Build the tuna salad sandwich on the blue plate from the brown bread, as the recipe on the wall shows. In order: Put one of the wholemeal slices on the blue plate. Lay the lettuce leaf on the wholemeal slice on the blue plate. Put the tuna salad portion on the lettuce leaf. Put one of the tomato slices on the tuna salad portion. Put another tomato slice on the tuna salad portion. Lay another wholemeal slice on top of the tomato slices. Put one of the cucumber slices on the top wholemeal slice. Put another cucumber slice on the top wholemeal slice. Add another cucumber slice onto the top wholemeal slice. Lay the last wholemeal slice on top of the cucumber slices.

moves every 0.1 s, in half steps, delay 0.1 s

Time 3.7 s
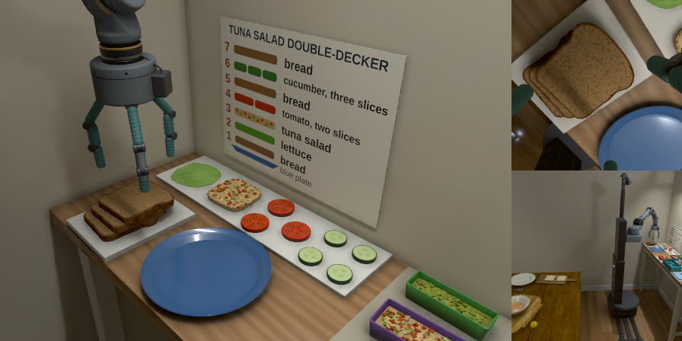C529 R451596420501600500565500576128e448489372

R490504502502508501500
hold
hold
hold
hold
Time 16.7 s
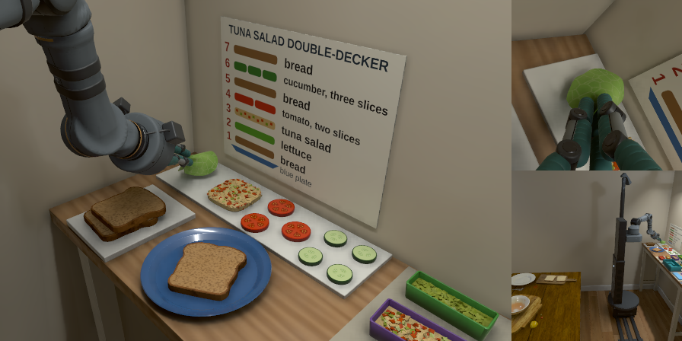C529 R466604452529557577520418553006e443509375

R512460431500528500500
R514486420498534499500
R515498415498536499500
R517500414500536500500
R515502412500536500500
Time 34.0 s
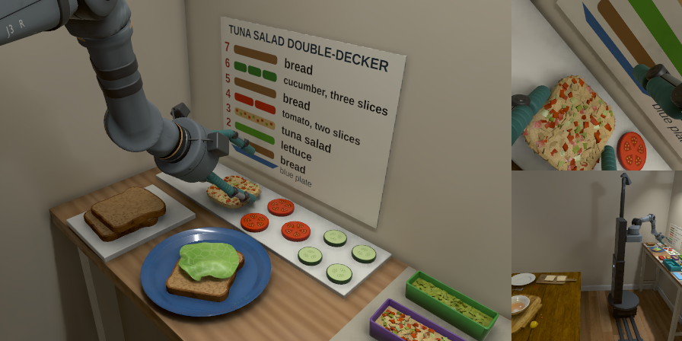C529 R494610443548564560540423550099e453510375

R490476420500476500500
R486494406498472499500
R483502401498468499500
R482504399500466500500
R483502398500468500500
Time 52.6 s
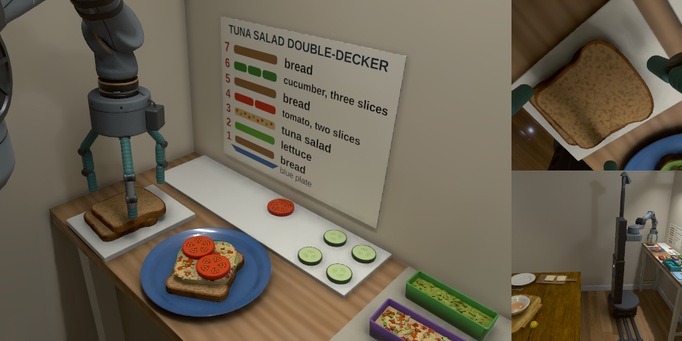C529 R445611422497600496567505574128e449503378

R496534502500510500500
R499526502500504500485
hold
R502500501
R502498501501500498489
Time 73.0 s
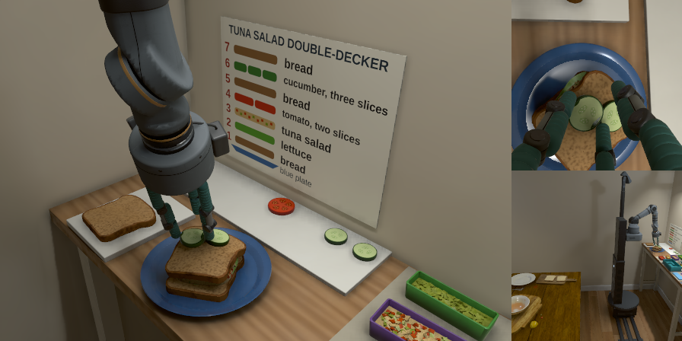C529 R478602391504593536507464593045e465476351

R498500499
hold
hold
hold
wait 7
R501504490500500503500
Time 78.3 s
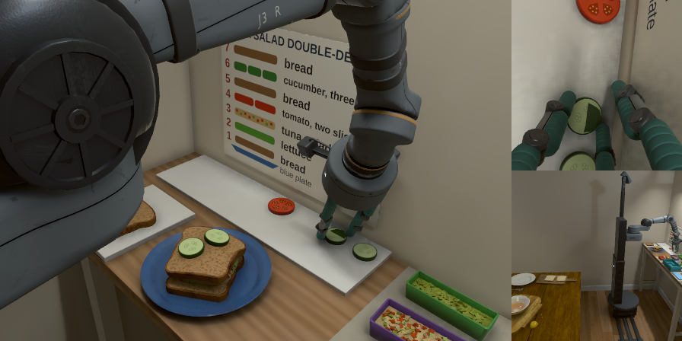C529 R538617411493589545487455588045e521501353

hold
hold
R500484500
R498464499
R494438498
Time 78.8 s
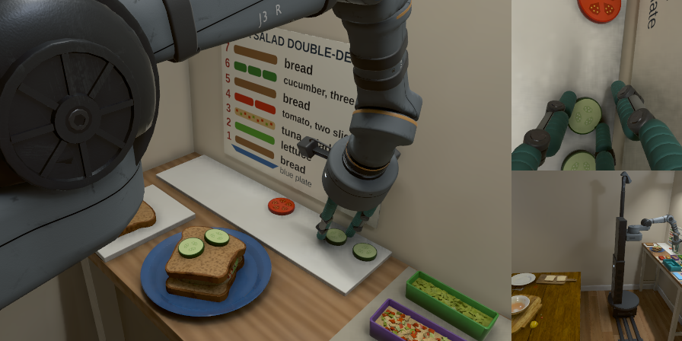C529 R538616411493589545487455588045e521500353

R484424491500502500500
R457440476500506500500e458430493
R426468460500508500500
R409490452498510499500
R408500447497512500500
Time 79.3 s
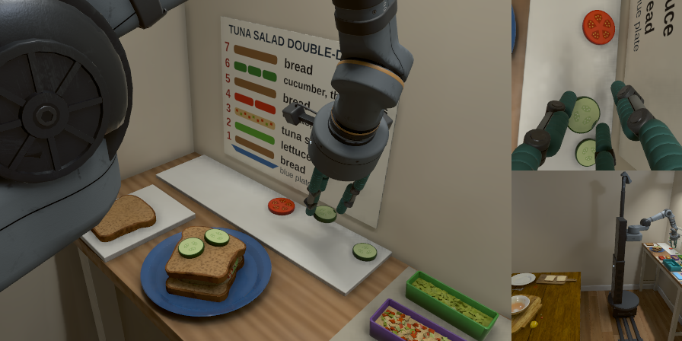C529 R527600405496589546492454588045e509481351

R410506442497512500500
R410506442497510500500
R407506445499510502500
R410506448500510500500
R414506449498510499500
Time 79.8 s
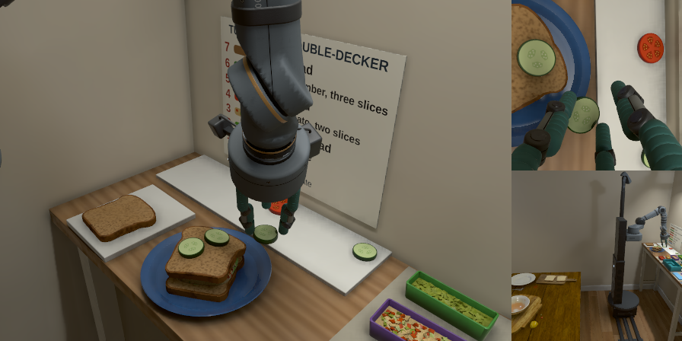C529 R502601390501589546501454589045e490477347

R422504453497510500500
R442502466499508502500
R463502478499504502500e465498488
R482504490
hold
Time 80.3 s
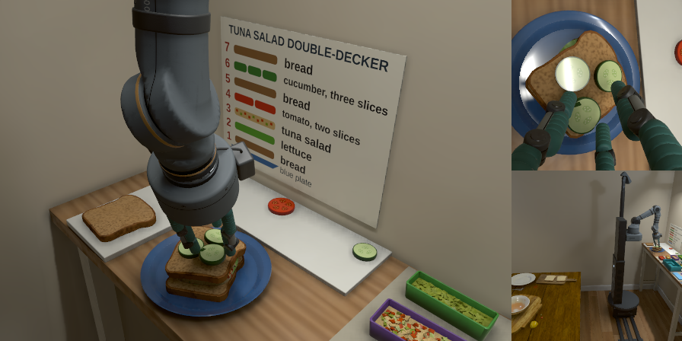C529 R486601381505589546507454589045e479477344

hold
R502500501
hold
hold
hold
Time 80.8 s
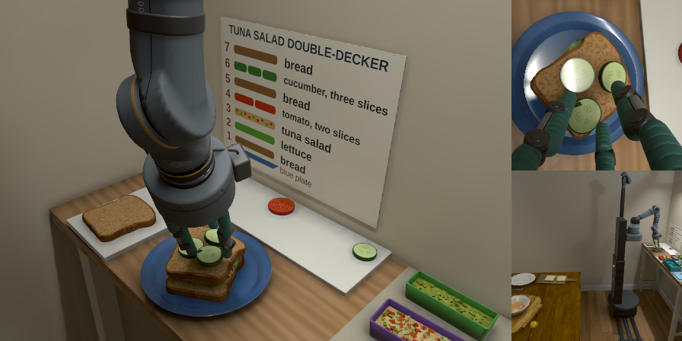C529 R485601380504589545507454589045e479477344

hold
R501514498
R503524497499502502510
R503516500
R502504504500500500500
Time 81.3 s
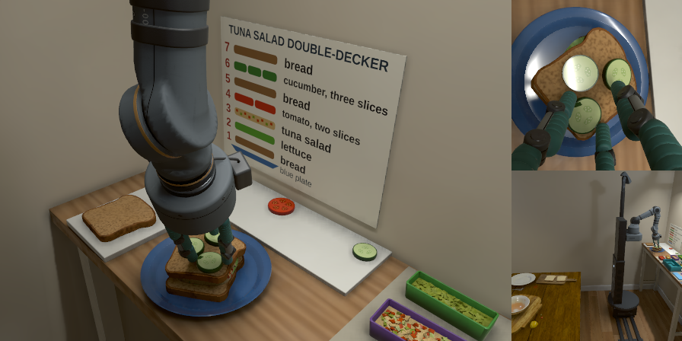C529 R486605380504589545508455589049e481479345

hold
hold
hold
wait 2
R499480502
R496462505499502502510
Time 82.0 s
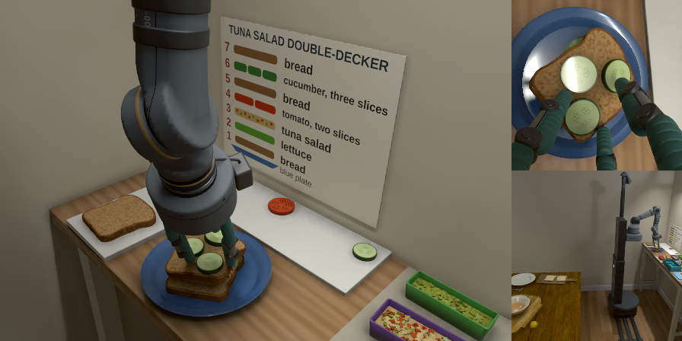C529 R486605381504589545508455589055e481480345

R479454518495510503500
R460454537489520504521
R445472551485526505500
R437492557482528506521
R440502557483528507500
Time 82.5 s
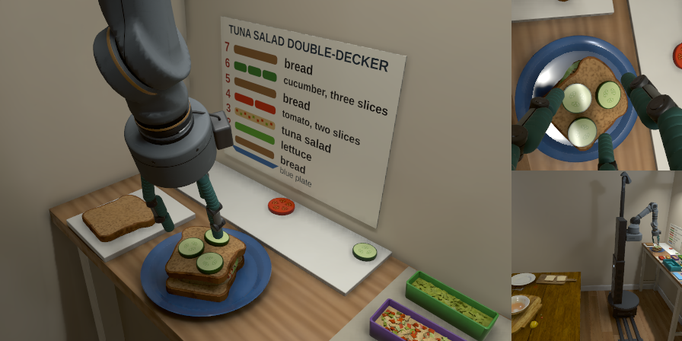C529 R478594387507593537521462590075e466468348

R441504555483528507519
R444504555482530508500
R441506552484530510520
R443510551484528510500e475526544
R444512549484528512519e483540547
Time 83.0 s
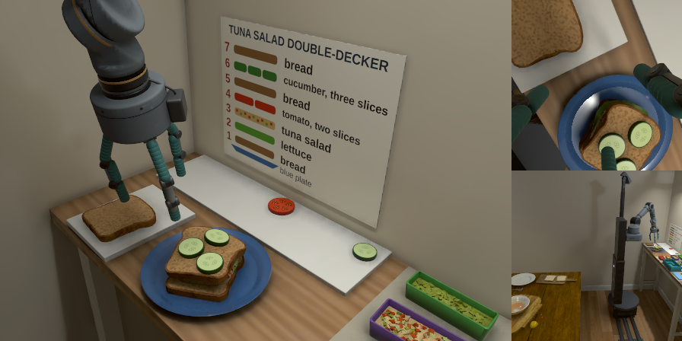C529 R461596404508598516551482584109e448474363

R444522549484528512500
R438534550484526512512
R441552547489518509500
R452562540495512506500
R468554525499506504500
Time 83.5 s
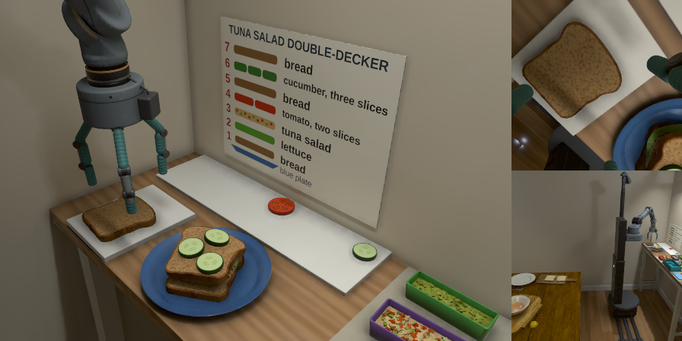C529 R446604416502600501569498573128e443489372

R483538514
R493520508
hold
hold
hold
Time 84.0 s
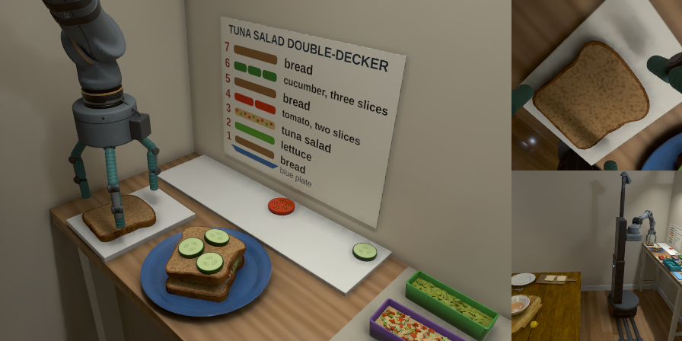C529 R441613420500600500571500571128e441499376

hold
R497512500500506500500
R493524502500510500494
R493532502500510500500
R494532500500506500485
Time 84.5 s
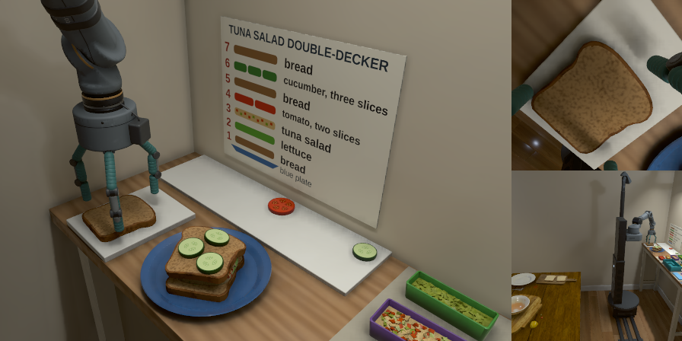C529 R441616420500600500574500567125e441503376

hold
R500500500
R500496500501500498497
R500498500500500500490
R500500500500500500505
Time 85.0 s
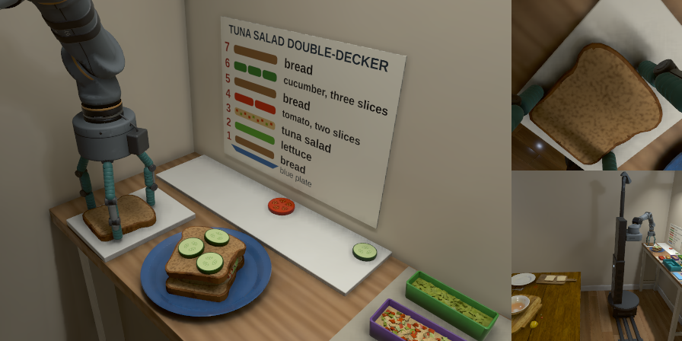C529 R440619420500600500575500566108e440504377

R500500500500500500495
hold
R500500500
hold
R500502500500500500490
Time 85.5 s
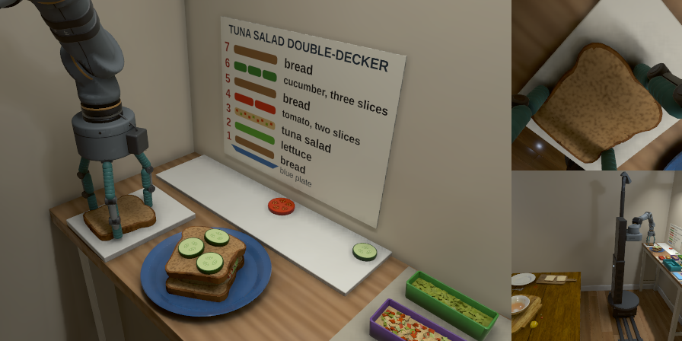C529 R440619420500600500575500566101e440504377

hold
hold
hold
R500502500500500500490
hold
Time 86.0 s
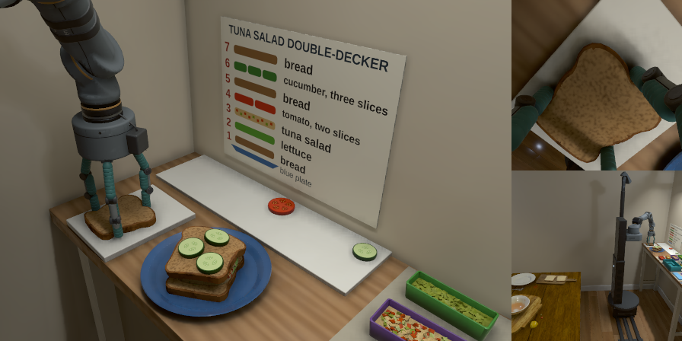C529 R440619420500600500575500566092e440504377

hold
R500502497
hold
hold
hold
R498484499
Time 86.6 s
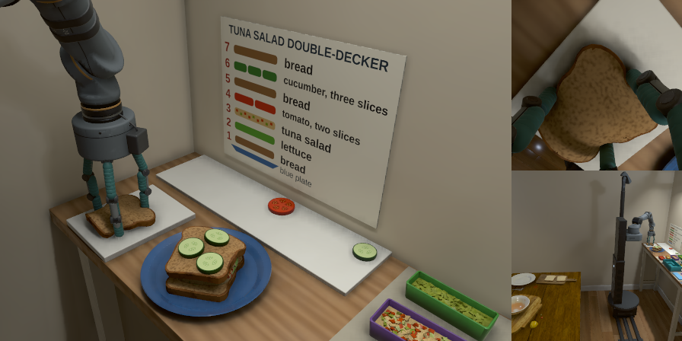C529 R440619420500600501575499566083e440504376

R498466499
R500440503500500500497
R505422497500498500496
R524418484500492500500
R546432466497484500500
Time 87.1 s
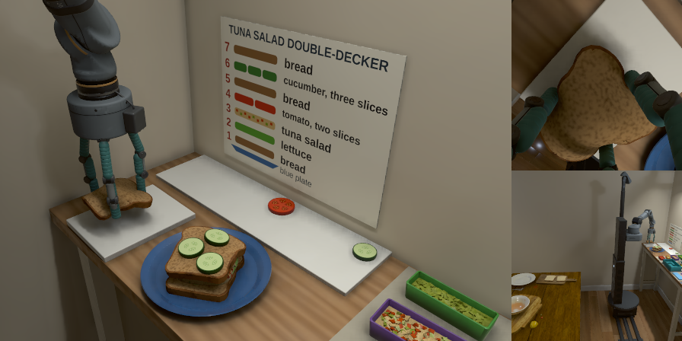C529 R441604419500600501574499567079e441490373

R568462453497476500500
R578488444499470502500
R584500440499468502500
R582500439498468499500
R582500439498468499500
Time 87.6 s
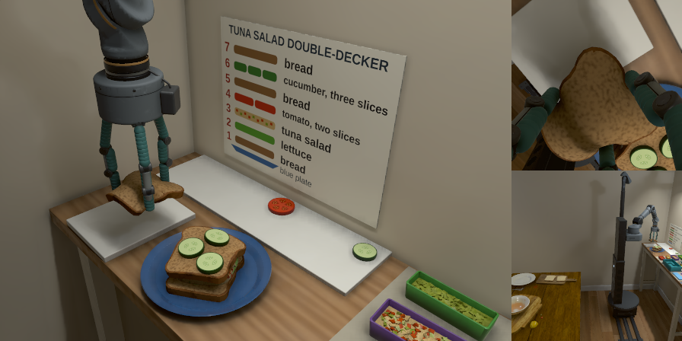C529 R460597405499600501555500584079e456477366

R581500438498468499500
R578500441498472499500
R569500446497474500500
R551500460497480500500
R532500475498488499500
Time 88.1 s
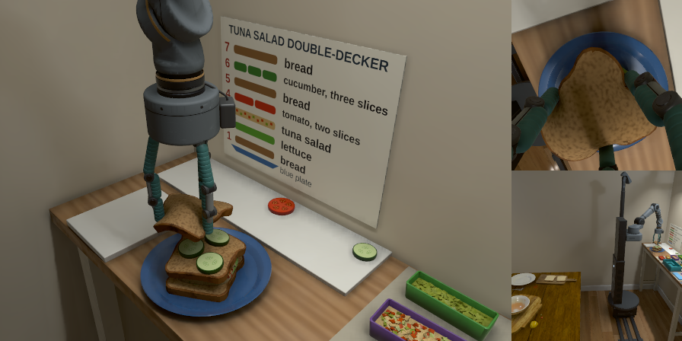C529 R479597390499600500531500595079e469473361

R515500489498494499500
hold
hold
R499514502
R497528500
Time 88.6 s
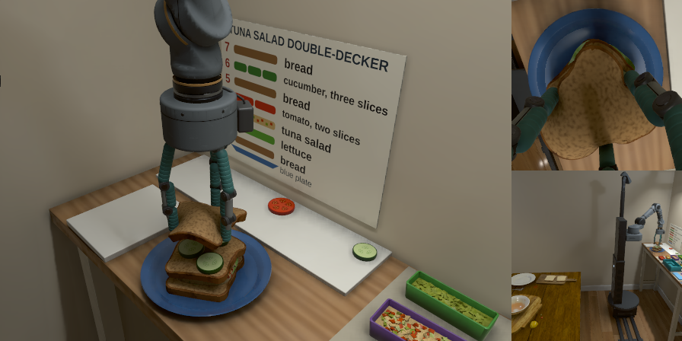C529 R484597387500600499526501597079e473472360

R497534500501500498500
R499534502501500498513
R500524500
R502512501500500500524
R500504500
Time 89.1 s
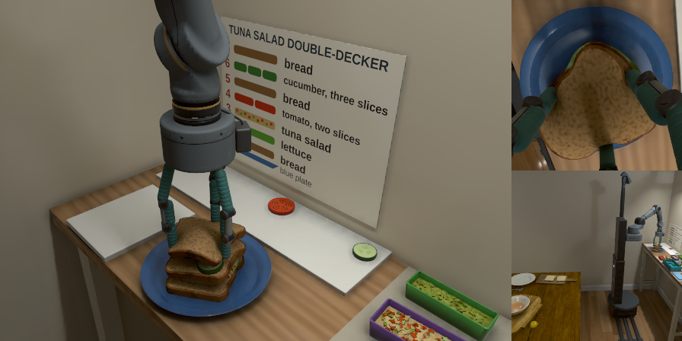C529 R483605387500600499526501597085e473478364

R498504499500500500521
R498506499
R500506500500500500514
R500506500
R500508500
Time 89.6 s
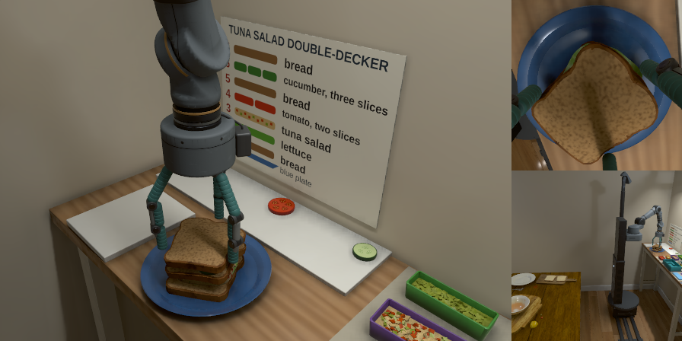C529 R483607387500600499526501597117e474479365

hold
hold
hold
hold
R500486500500500500504
